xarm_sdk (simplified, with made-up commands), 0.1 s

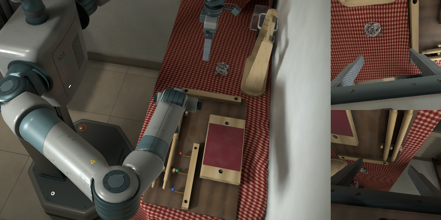R 500 32 140, -1 62 -79, -100 -1 1, 128. L 558 317 174, 0 0 -100, 1 -100 0, 128. Base. Camera 616 -713 1113, -13 58 -80, 97 22 0
right.set_servo_cartesian([499.5, 32.1, 140.0, 179.5, 38.0, -89.5])
right.set_gripper_position(850)
left.set_servo_cartesian([557.6, 317.0, 174.3, 180.0, -0.1, 0.5])
left.set_gripper_position(850)
base.move(0.0, 0.0, 0.0)

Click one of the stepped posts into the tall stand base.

right.set_servo_cartesian([498.6, 32.3, 124.2, 179.5, 38.0, -89.5])
right.set_gripper_position(584)
left.set_servo_cartesian([557.7, 316.8, 174.3, 180.0, -0.1, 0.5])
base.move(-0.1, -0.1, 0.0)
